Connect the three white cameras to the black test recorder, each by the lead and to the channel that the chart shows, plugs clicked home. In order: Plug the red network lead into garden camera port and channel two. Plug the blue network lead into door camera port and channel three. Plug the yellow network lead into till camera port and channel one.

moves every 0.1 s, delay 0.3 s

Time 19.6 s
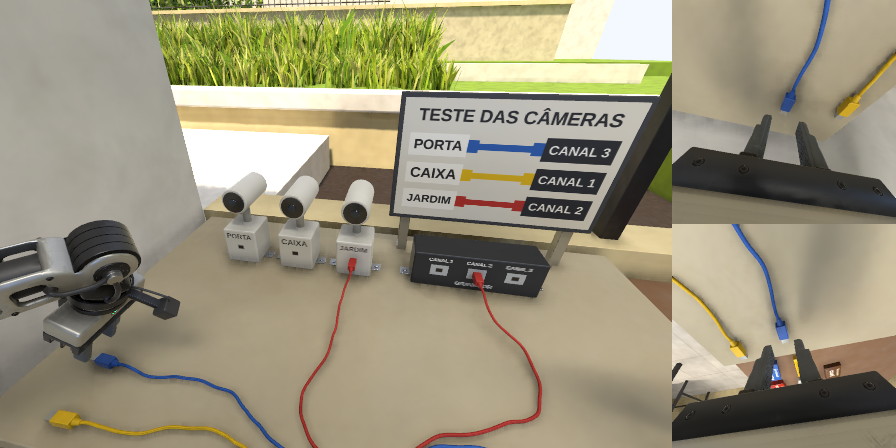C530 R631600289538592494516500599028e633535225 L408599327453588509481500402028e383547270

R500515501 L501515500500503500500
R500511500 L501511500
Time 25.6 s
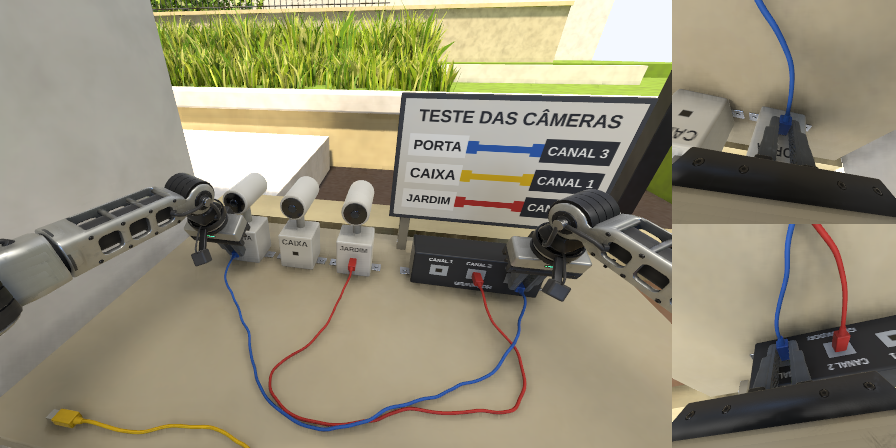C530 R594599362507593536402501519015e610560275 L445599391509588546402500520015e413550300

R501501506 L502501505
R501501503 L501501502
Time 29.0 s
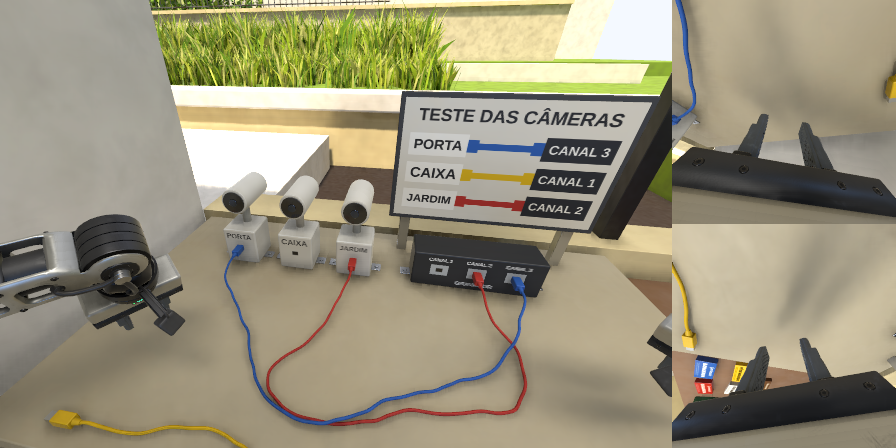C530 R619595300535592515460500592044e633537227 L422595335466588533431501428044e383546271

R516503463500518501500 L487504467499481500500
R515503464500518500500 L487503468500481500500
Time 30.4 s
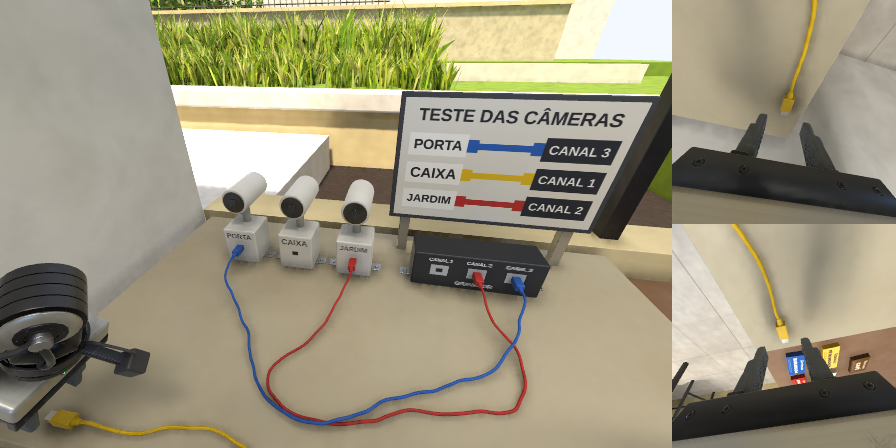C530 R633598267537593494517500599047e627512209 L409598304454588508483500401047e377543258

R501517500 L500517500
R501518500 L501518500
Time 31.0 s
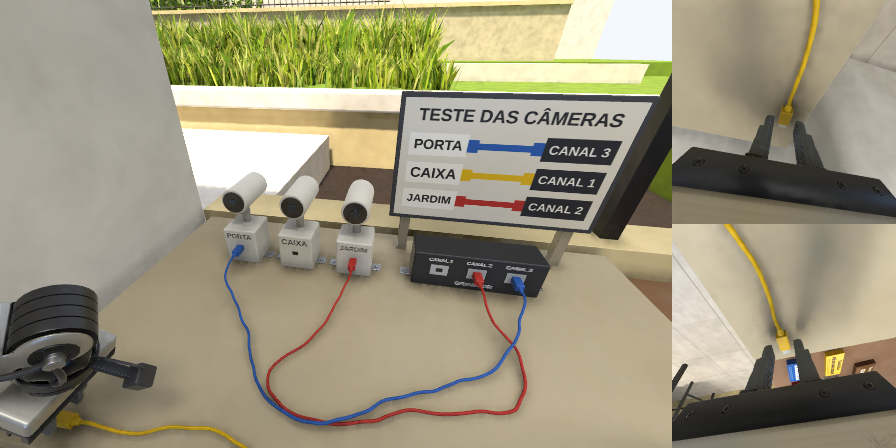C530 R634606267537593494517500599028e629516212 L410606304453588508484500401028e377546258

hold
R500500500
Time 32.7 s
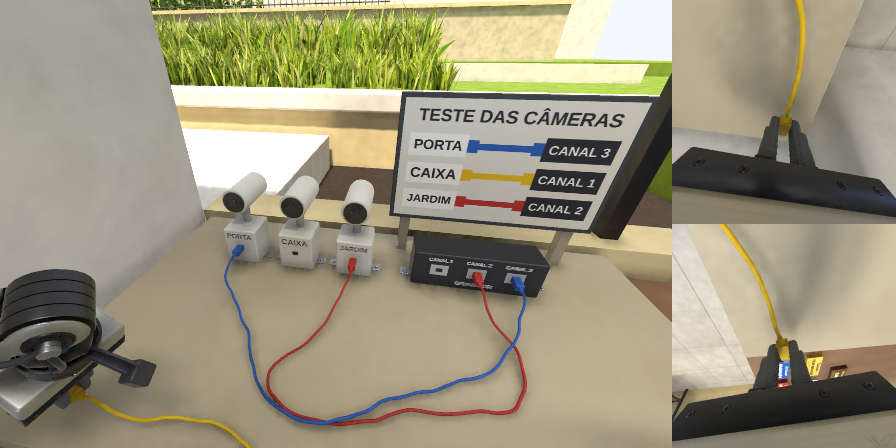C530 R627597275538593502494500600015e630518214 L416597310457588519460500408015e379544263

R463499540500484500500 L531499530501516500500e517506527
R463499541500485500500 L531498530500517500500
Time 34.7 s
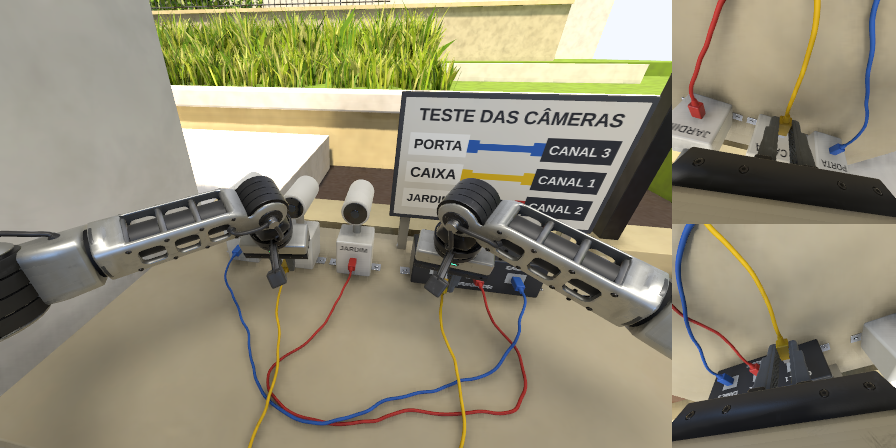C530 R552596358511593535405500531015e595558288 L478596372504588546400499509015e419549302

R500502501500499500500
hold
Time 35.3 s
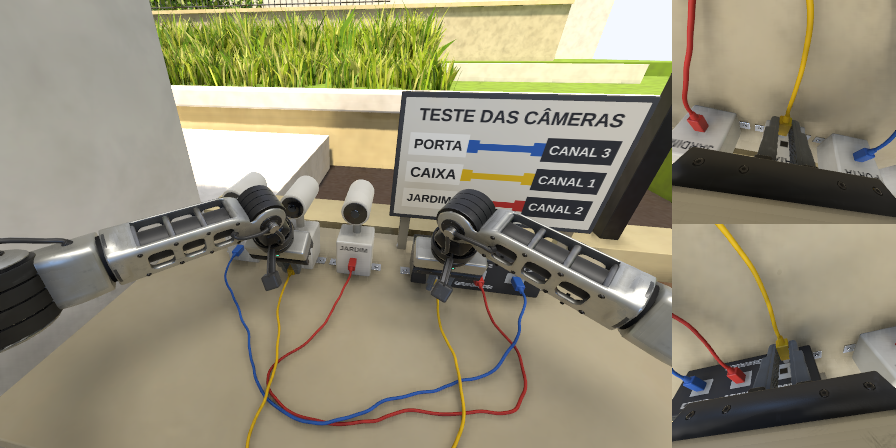C530 R552600361507593536402499521015e595559287 L479599375509588546402500520015e420551302

R504499503 L498500504
R507500506500499500500 L497499508
R508500508 L496499510
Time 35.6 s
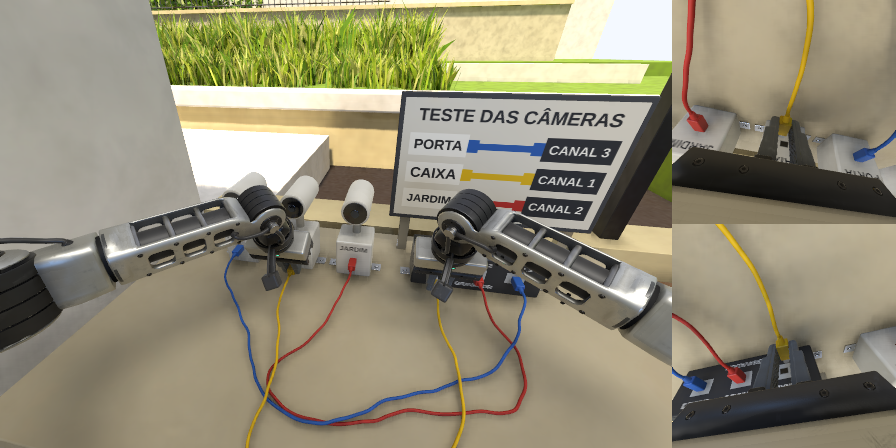C530 R552600361507593536402499521015e595559287 L479599375509588546402500519015e420551302

R508499508499499500500 L497499510501500500500
R506499508 L499499510
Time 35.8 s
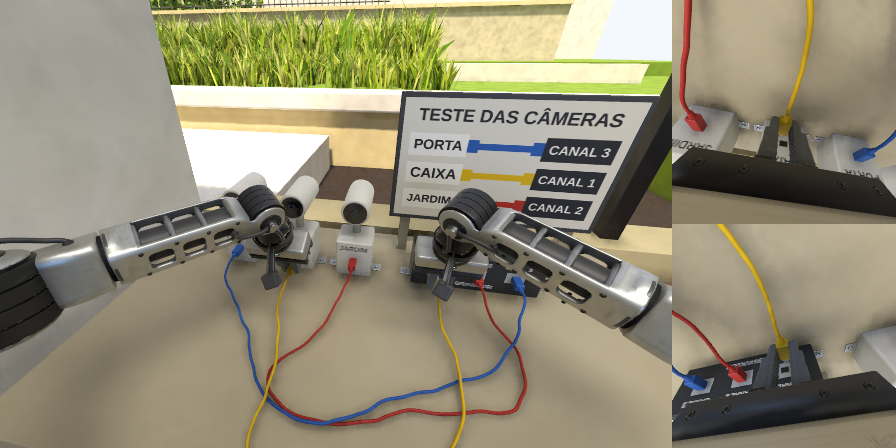C530 R554600362507593536402499521015e595559287 L479599376509589546402500519015e420550303

R503500508 L500499509
R502500508 L501500508
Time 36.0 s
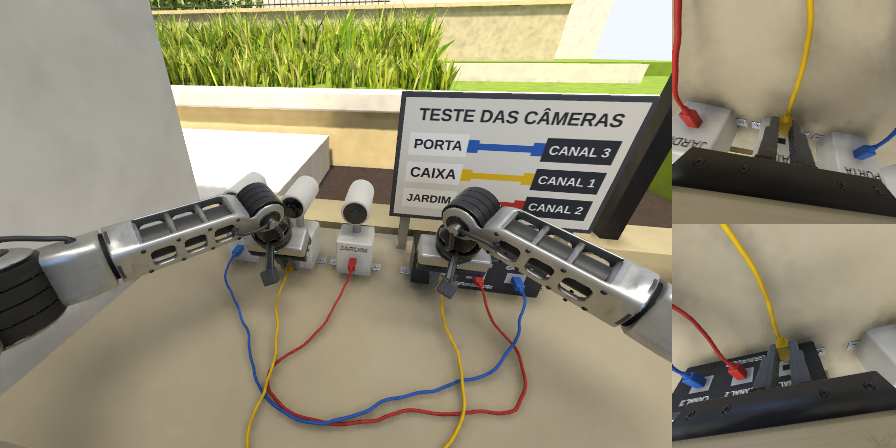C530 R555600364507593536402500520015e595558287 L478599378509589546402500519015e421550303

R501500508501500499500 L502500508
R503501509 L502500508
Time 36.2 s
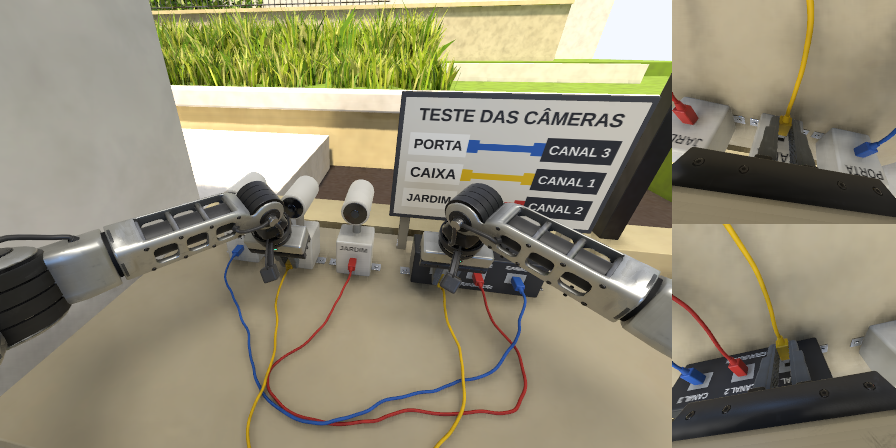C530 R557599365507593535402500519015e594557288 L478599380509588546402500519015e422550304

R503500511 L502500510
R503500510 L502500510
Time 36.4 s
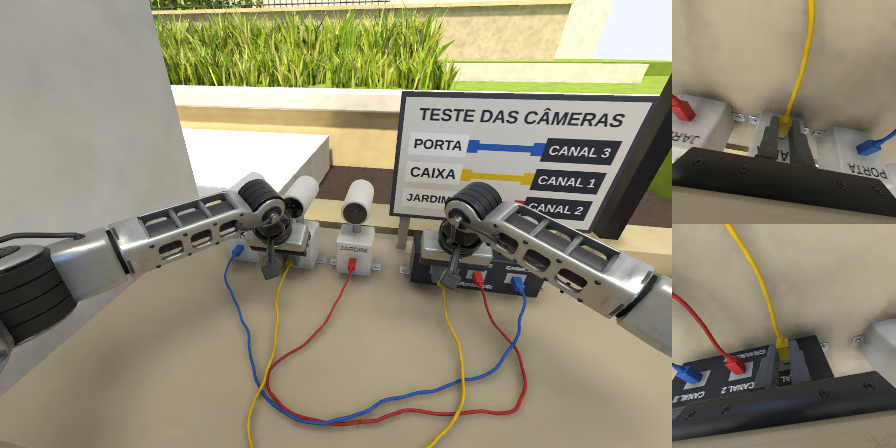C530 R557599367507593535402500519015e593557289 L478599382509588546402500519015e424550304

R503500511 L502500511
R503500511 L502501511
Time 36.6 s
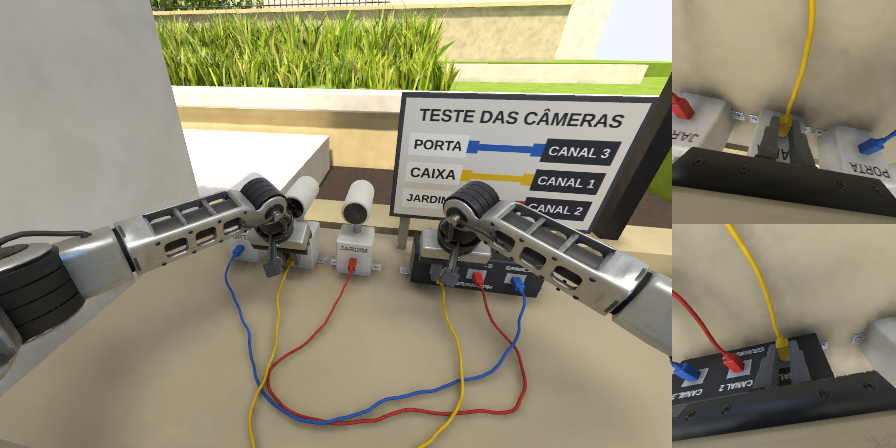C530 R557599368507593535402500519015e592557290 L478599383509588546402500519015e426550305

hold
R502500508502500500500
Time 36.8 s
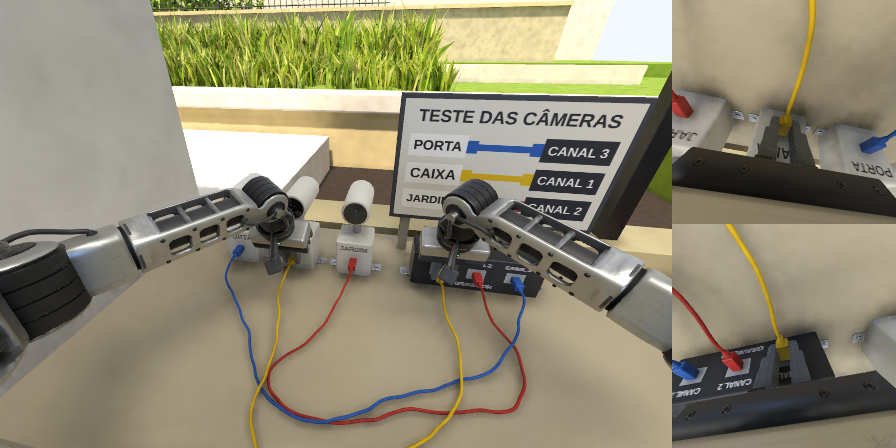C530 R557599370507593535402500519015e592556291 L479599385509589545402500519015e427550306

R502501505 L501500505
R501501503 L501500502
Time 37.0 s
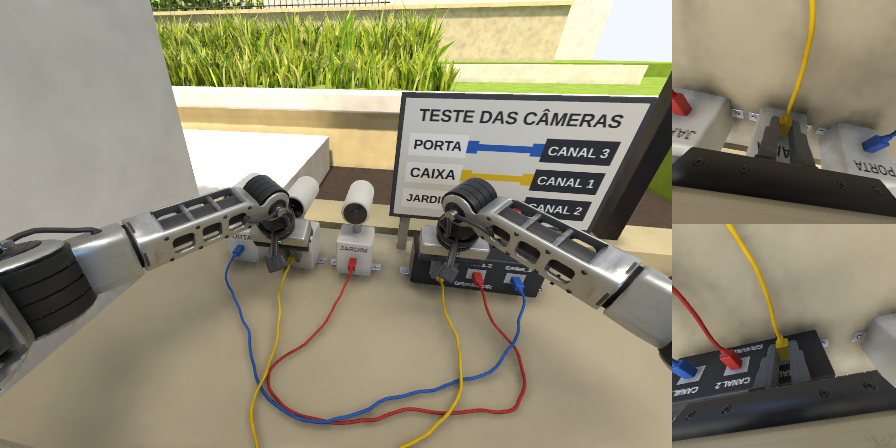C530 R557599370507594534402500519015e591556291 L479599385509589545402500519015e427550306

R501501500 L500500499
R501500498 L500500497
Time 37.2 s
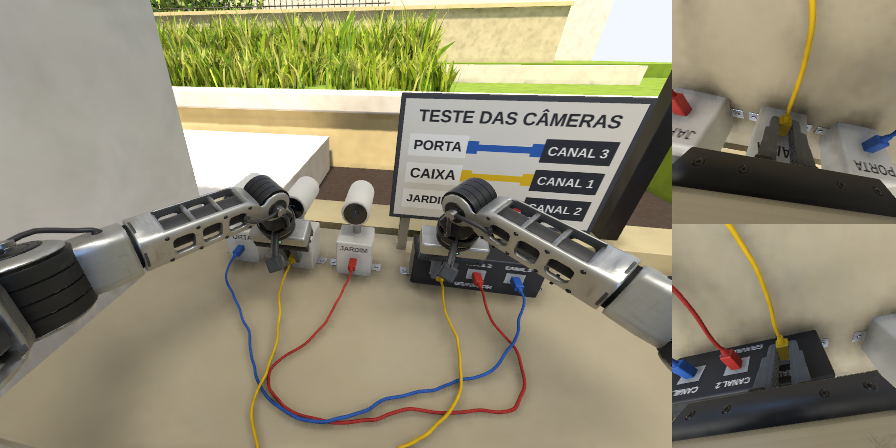C530 R557599370507594534402500519015e591556291 L479599385509589545402500519015e427550306

R501500498
L500500497
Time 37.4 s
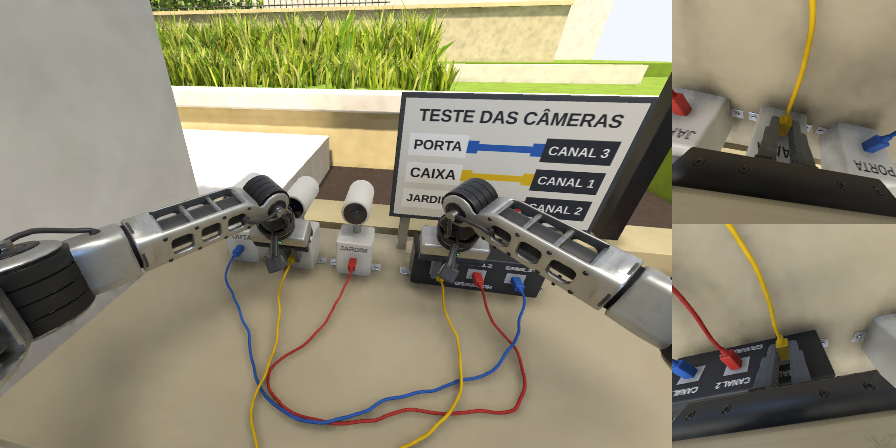C530 R557599369507593535402500519015e592556290 L479599385509588546402500519015e426550305

hold
R500500498
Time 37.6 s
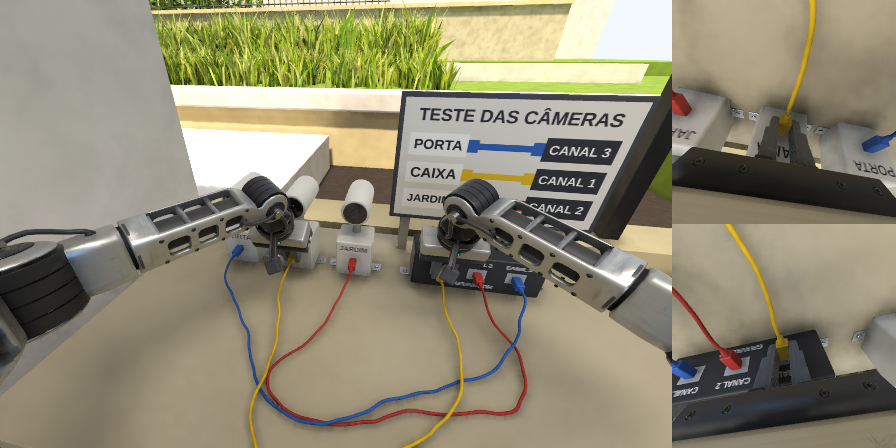C530 R557599369507593536402500519015e593556289 L478599384509588547402500519015e425550304

R500500498500500500519 L500500497499500501519
hold
hold
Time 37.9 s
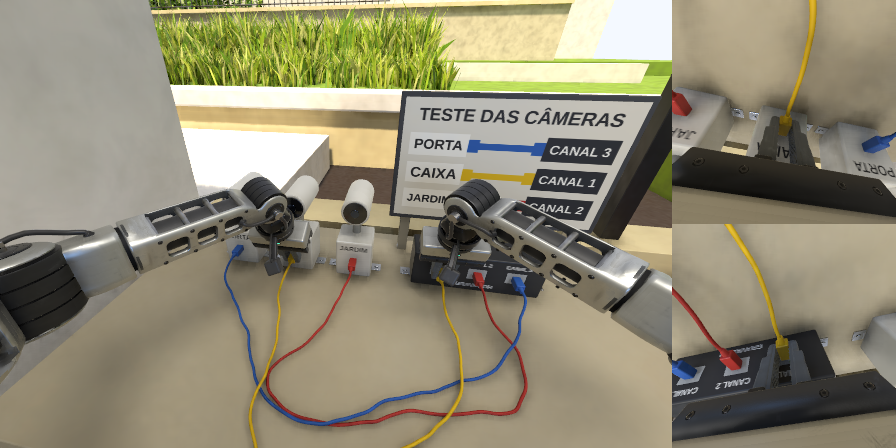C530 R557599369507593536402500519015e593556289 L479599384509588547402500519015e425550304

hold
R500500500500501500507 L499500500500500500507
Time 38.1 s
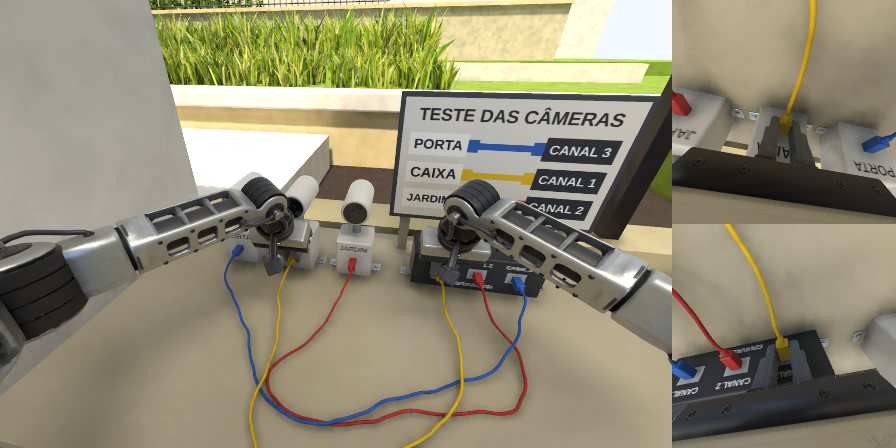C530 R557599369507593536402500519034e593557289 L479599384509588546402500519032e425550304

R500495497 L499495497
R499488493500500500507e503499499 L498489492500500500507
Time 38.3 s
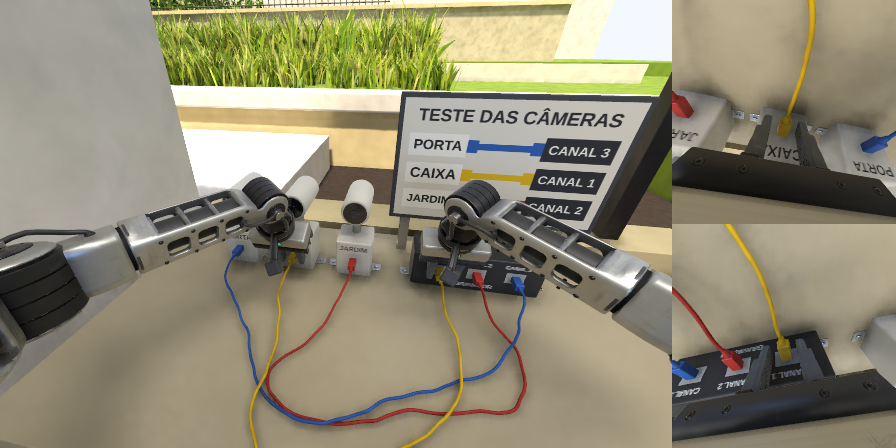C530 R557599369507593536402500519034e593557289 L479599384509588546402500519034e425550305

R498480486e507497497 L496481485
R498474479499500500509e511495495 L493475478500500500509
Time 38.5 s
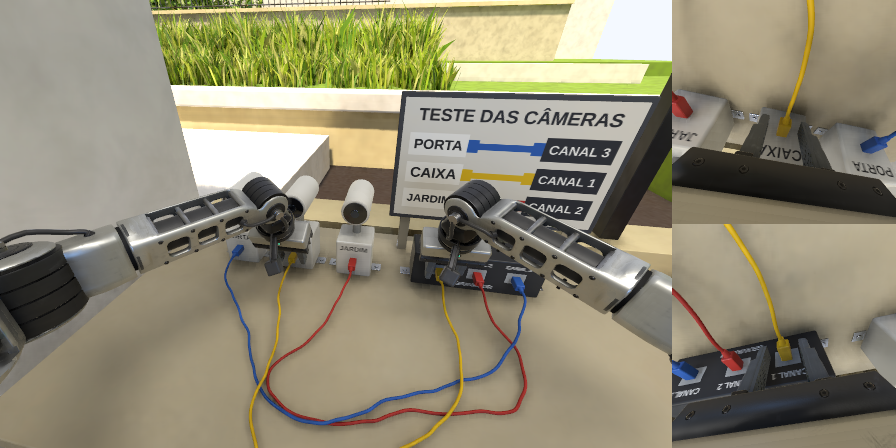C530 R557599368507593536402500519041e593556289 L478599383509588546402500519041e425549304

R499472470 L489473469
R500474462500500500503 L486474463500500500503
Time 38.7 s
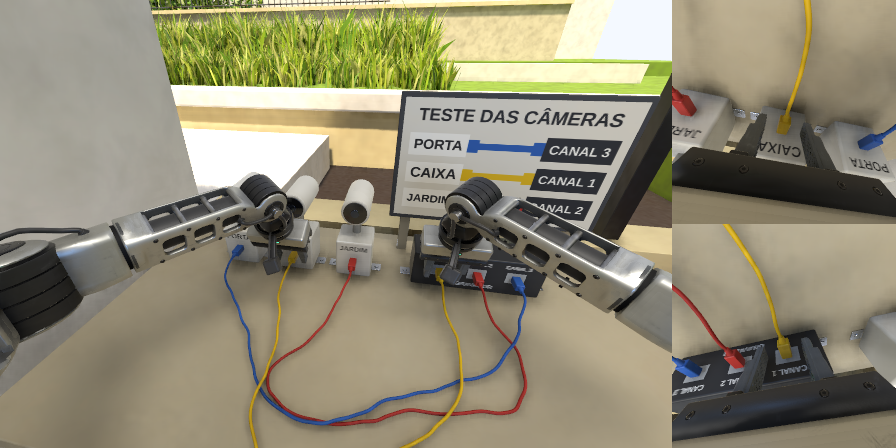C530 R557596367507593536402500519048e595556288 L478596381509588546402499519048e421548304

R500476458 L484477461
R501480459 L484480463
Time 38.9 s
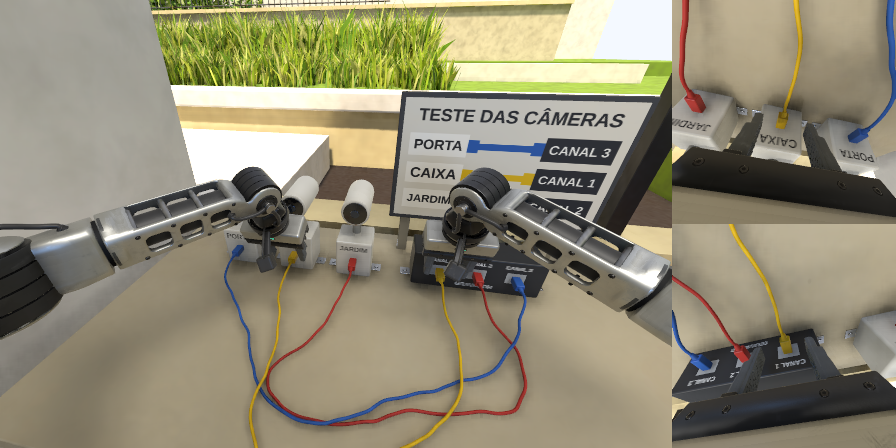C530 R556590361507593536402500519057e598555286 L476590376509588547402499519057e415546301

R501486469 L488486472
R501491480 L492491482
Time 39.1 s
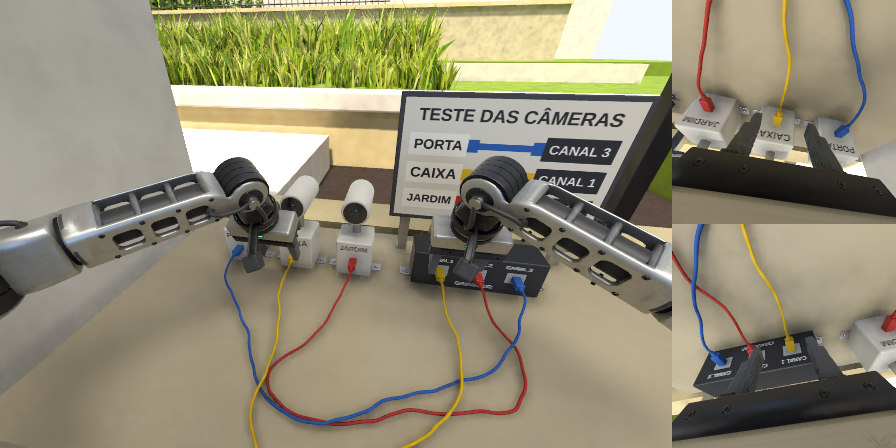C530 R556584353507593537402500519060e603554283 L473584367509588547402499519060e409544298

R500496490 L496496491
hold
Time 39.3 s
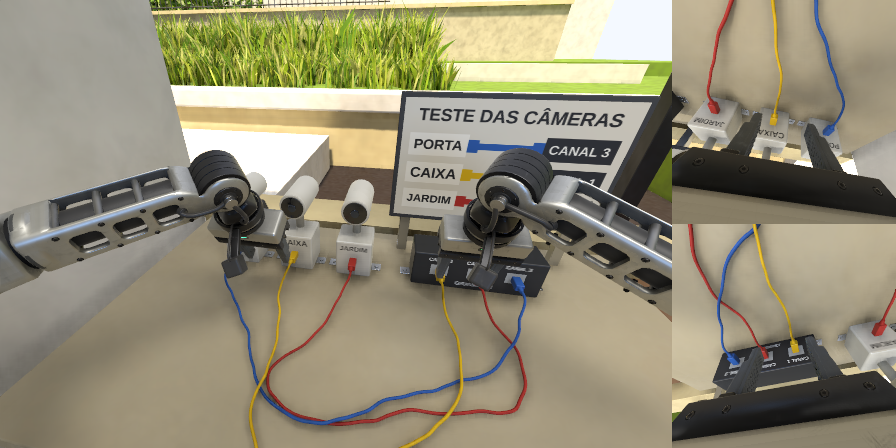C530 R557580344507593537402500519060e606553281 L469580360509588547402499519060e404542295

R500500500
hold
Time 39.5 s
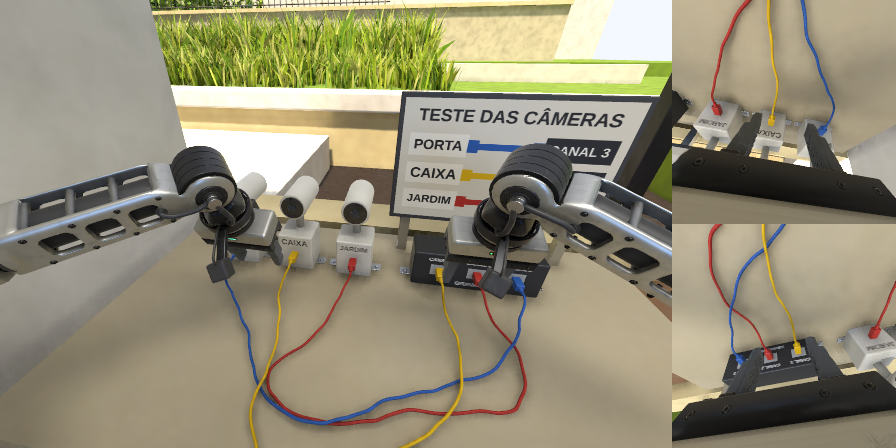C530 R557578341507593537402500519060e607552280 L468579357509588547402499519060e402542294

hold
hold
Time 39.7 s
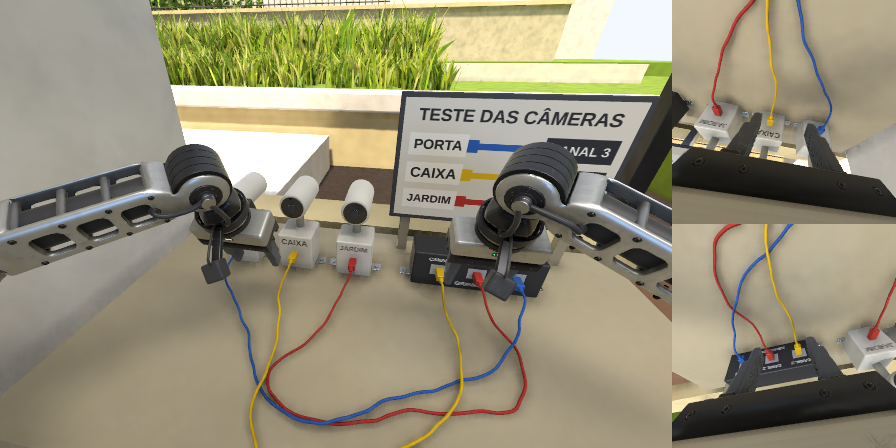C530 R557578340507593536402500519060e607552280 L468579356509588547402499519060e402542294

hold
hold
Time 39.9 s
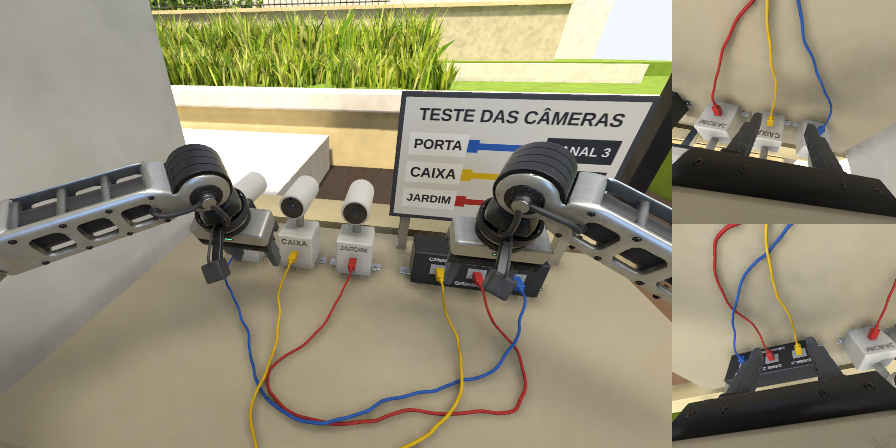C530 R557578340507593536402500519060e607552280 L468579356509588547402499519060e402542294

hold
hold
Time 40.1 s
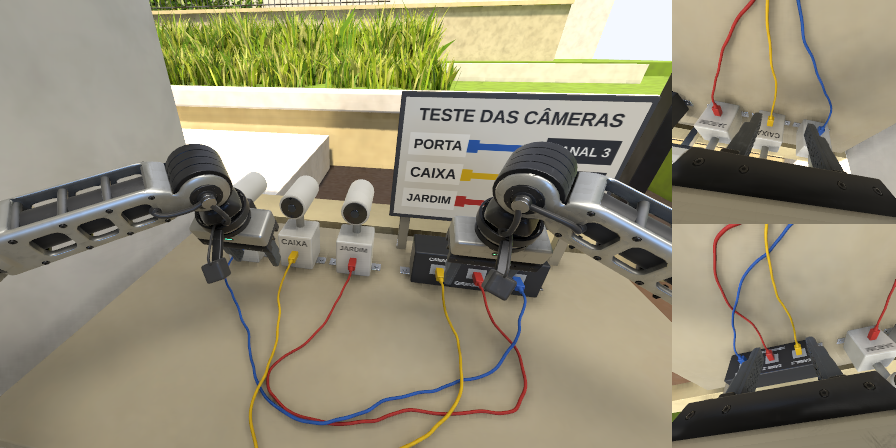C530 R557578340507593536402500519060e607552280 L468579356509588547402499519060e402542294

hold
hold
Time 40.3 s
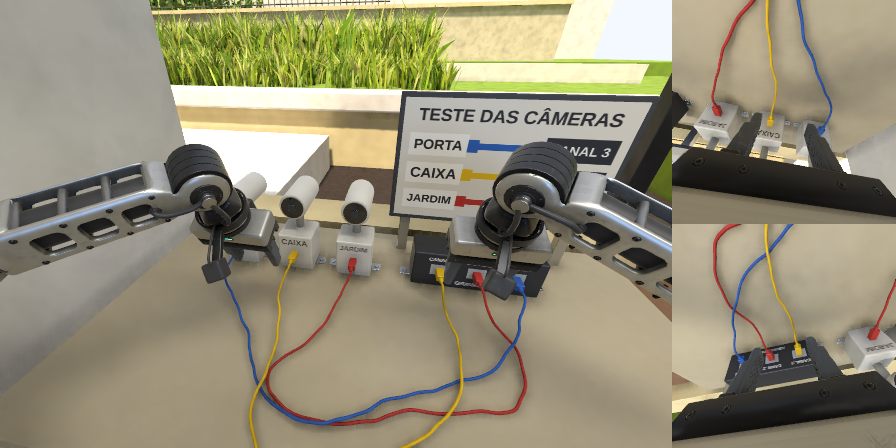C530 R557578340507593536402500519060e607552280 L468579356509588547402499519060e402542294

hold
hold
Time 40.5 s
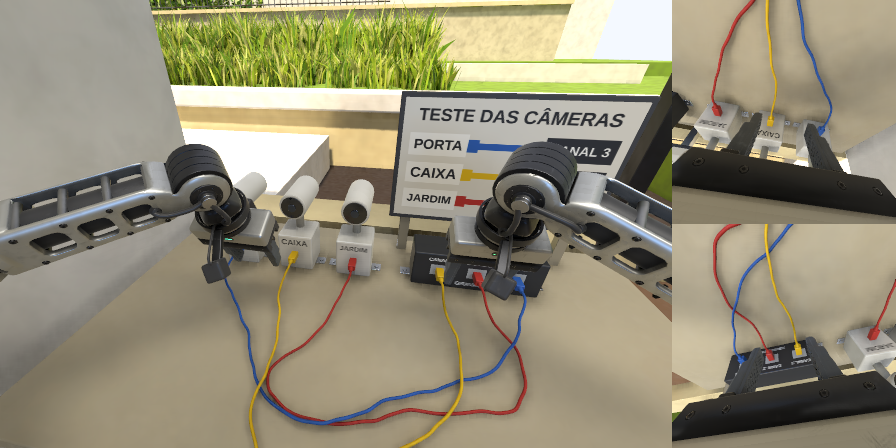C530 R557578340507593536402500519060e607552280 L468579356509588547402499519060e402542294

done
